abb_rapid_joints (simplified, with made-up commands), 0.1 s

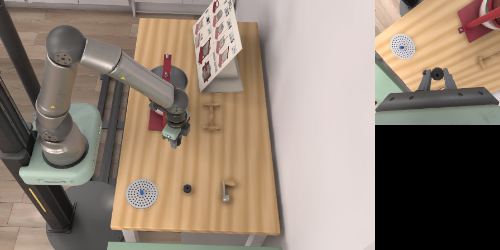R joints 5 13 6 123 -2 44 -152, 441 5 180, 0 -1 -100, 43 90 0, 29. Torso joints 521. Base. Camera 464 -736 1350, 1 57 -82, 100 2 3
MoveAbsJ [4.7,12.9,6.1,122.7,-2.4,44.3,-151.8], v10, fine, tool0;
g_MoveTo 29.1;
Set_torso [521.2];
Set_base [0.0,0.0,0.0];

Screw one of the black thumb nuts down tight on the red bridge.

MoveAbsJ [1.8,9.3,9.4,122.6,-1.7,48.2,-151.7], v300, fine, tool0;
g_MoveTo 21.1;
